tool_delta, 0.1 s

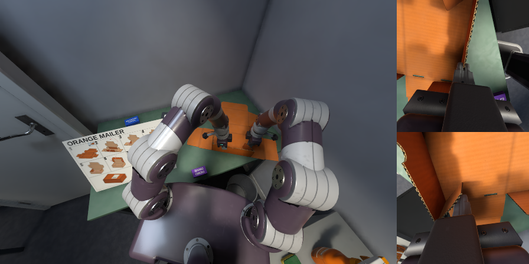R 306 690 396, 0 100 -1, 18 1 98, 0. L 150 669 374, 24 97 -3, -20 2 -98, 2. Base. Head 12 54. Camera 1518, 0 81 58, 100 0 0

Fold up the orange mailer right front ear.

R520485501500500500500 L497502513499499499498 B500500500
